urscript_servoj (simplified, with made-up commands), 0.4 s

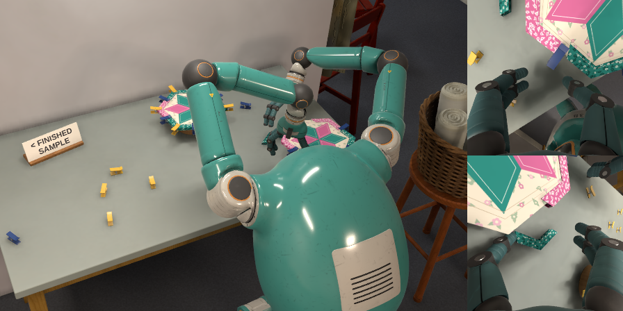R joints 125 73 -99 92 147 -77 -68, 469 -143 855, -43 52 -74, -3 81 59, 94, tips 0 -56 146, 12 55 147, -12 55 147. L joints 153 32 -89 117 111 -74 157, 318 -72 886, 12 2 -99, -72 -69 -10, 54, tips 0 37 146, 12 -35 147, -12 -35 147. Torso joints 325. Base. Camera -889 784 2182, 65 -36 -67, -45 -89 5
right: servoj([2.1863, 1.2818, -1.7240, 1.6129, 2.5701, -1.3445, -1.1939])
right: rq_move(66)
right: set_thumb([0.000, -0.056, 0.146])
right: set_index([0.012, 0.055, 0.147])
right: set_middle([-0.012, 0.055, 0.147])
left: servoj([2.6650, 0.5526, -1.5511, 2.0466, 1.9373, -1.2898, 2.7374])
left: rq_move(145)
left: set_thumb([0.000, 0.037, 0.146])
left: set_index([0.012, -0.035, 0.147])
left: set_middle([-0.012, -0.035, 0.147])
set_torso([0.325])
set_base([0.000, 0.000, 0.0000])

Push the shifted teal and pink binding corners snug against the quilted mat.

right: servoj([2.2689, 1.2712, -1.7258, 1.5362, 2.6214, -1.4333, -1.1460])
right: rq_move(88)
right: set_thumb([0.000, -0.052, 0.146])
right: set_index([0.012, 0.047, 0.147])
right: set_middle([-0.012, 0.047, 0.147])
left: servoj([2.5925, 0.5806, -1.4799, 1.9541, 1.9793, -1.3708, 2.3211])
left: rq_move(0)
left: set_thumb([0.000, 0.075, 0.145])
left: set_index([0.012, -0.070, 0.148])
left: set_middle([-0.012, -0.068, 0.147])
set_base([0.000, 0.000, -0.0003])
